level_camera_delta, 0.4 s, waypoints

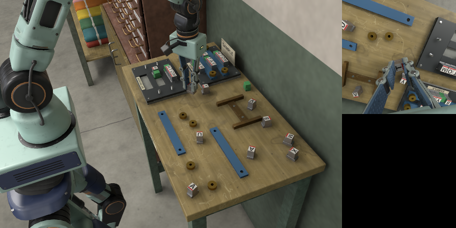R 3 668 863, -1 100 0, -80 -1 60, 20. Base. Camera 1622, -6 68 73, 100 9 0

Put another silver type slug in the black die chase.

R437500574501441500495 B500500500
